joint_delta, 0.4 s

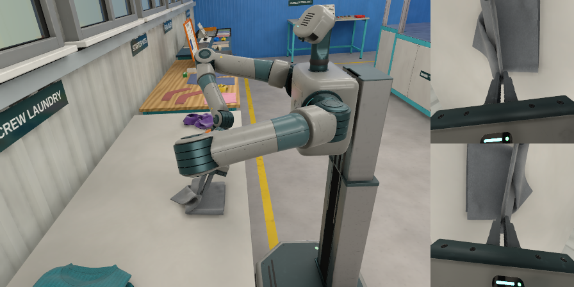R joints 103 18 -126 131 57 -68 32, 502 -72 902, 37 0 -93, 93 0 37, 9. L joints 92 29 -114 132 54 -79 20, 507 105 902, 37 -1 -93, -93 1 -37, 8. Torso joints 737. Base. Camera 361 1100 1632, 7 -89 -46, -100 -4 -6

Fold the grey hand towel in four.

R429459470560365387630498 L434475457563353416602497 B500500500
